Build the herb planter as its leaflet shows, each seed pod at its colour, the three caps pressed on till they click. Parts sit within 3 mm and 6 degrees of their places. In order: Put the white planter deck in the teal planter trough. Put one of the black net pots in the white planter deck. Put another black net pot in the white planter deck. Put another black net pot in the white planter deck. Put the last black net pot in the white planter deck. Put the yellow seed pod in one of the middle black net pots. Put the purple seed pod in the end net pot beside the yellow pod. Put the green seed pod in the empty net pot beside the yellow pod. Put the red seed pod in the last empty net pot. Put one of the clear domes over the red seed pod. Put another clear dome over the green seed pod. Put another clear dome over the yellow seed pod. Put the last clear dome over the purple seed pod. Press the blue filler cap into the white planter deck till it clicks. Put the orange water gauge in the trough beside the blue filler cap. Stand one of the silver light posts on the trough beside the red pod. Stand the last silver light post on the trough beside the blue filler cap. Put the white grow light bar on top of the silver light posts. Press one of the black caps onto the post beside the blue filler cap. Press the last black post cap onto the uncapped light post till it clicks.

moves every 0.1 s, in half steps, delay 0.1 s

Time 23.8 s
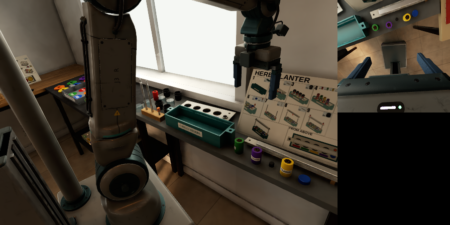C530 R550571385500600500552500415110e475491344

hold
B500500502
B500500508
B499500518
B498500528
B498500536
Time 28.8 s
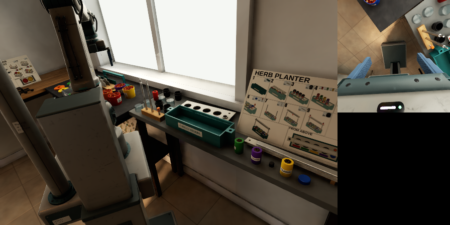C530 R400571503500600500596500528110e419491419

R561502502500512500500
R582516499500516500495
R597528500500518500500
R601534501500520500494
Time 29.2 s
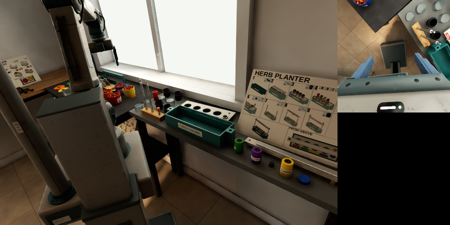C530 R413572503500600500598500518098e421490419

R603536501500520500500
R603538501500520500495
R601540501500520500500
R601540501500520498496
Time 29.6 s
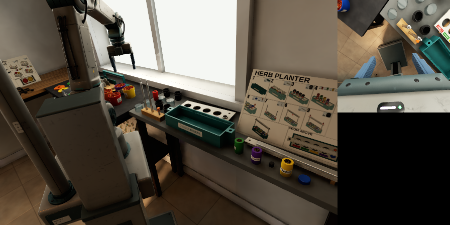C530 R435580503500600499600500503087e425491422

R601540501500520498500
R601540501502518500495
R601540503502518500500
R601540501500518500495
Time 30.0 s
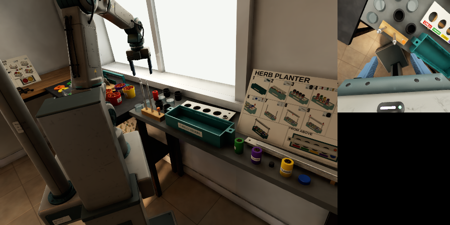C530 R454588504500600500600500491078e428493428

R601540501500518498500
R603540501500518498495
R601540501500518500500
R601542501502520500495
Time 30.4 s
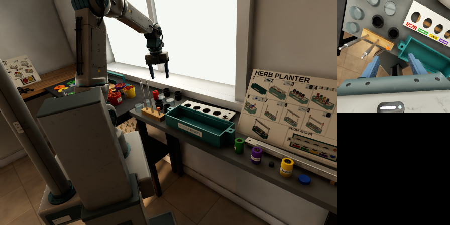C530 R475596504500600499597500478068e436497437

R599544502502520498500
R597546502500520498495
R595552502500520500500
R593560502502520500494
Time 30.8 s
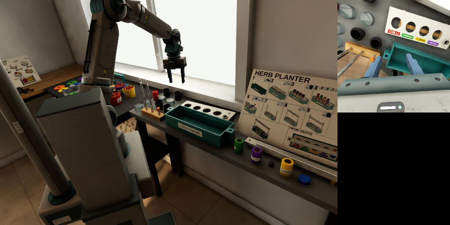C530 R499607505500600499592500462058e449507449

R587566501502520500500
R576572500500520498495
R566582501500520498500
R555590502502520500496
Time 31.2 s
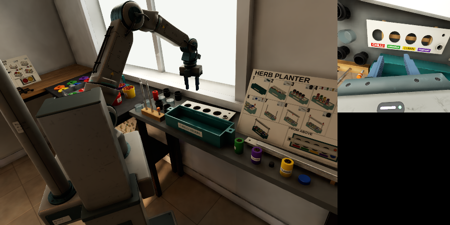C530 R515620505500600500587500450047e458515455

R540592502502520500500
R526586501500518500500
R512566501500512498500
R504544500502508498500
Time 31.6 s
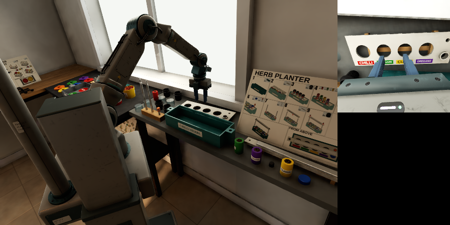C530 R524641505499600500578500437043e468530463

R498522498
hold
hold
hold
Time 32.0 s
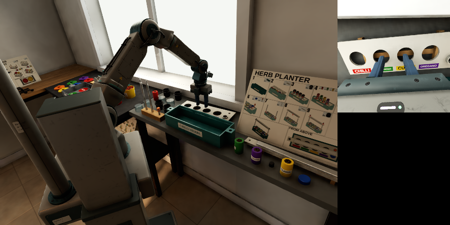C530 R524645505500600500576500435043e469531464

hold
hold
R500498502
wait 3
R498510498
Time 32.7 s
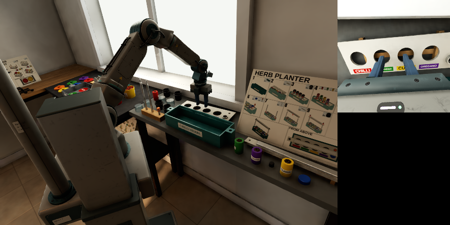C530 R524645505500600501576500436043e469531464

R496522496
R495530494498500500500
R496532496
R498526498
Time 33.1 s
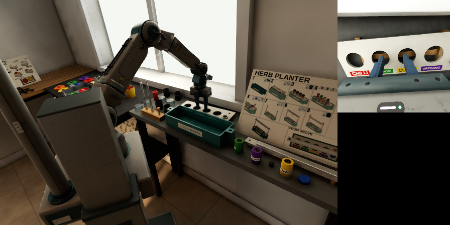C530 R523650504500600500576500436043e470533465

R498516500
R500508500
hold
R500500500
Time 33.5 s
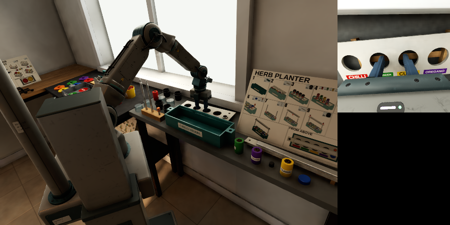C530 R523653504500600500576500436043e470535466

R500498498500500500472
hold
R500500500
hold
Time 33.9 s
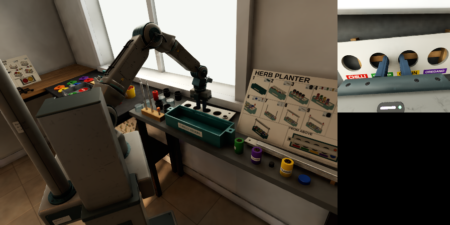C530 R523652504500600500576500436024e470535466

R500496500
R500482500
R500462498
R495434486500502500500
R489414471500504500500
